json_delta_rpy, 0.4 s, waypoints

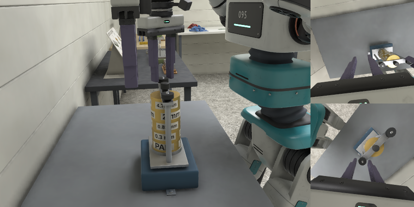R 414 43 266, 0 0 -100, 91 41 0, 44. L 534 269 327, 0 0 -100, -18 -98 0, 44. Base. Camera 612 837 473, -20 -92 -34, -97 23 -4

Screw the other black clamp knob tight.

{"right": {"position": {"x": -5.7, "y": -34.9, "z": 42.0}, "rotation": {"roll": -0.2, "pitch": 0.1, "yaw": 0.0}}, "left": {"position": {"x": -0.3, "y": -0.2, "z": 0.0}}, "base": {"forward": 0.5, "left": 0.0, "turn_left": 0.0}}
